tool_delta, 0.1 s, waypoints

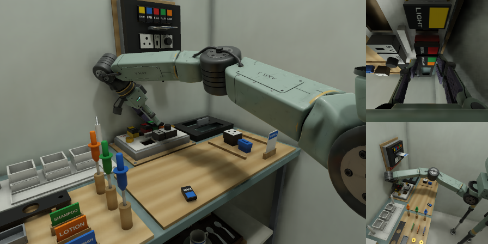R -117 258 793, 47 80 38, -63 0 77, 44. Base. Camera 343, 0 32 95, 100 1 0

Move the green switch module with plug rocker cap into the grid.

R506500508499500499490 B500500500
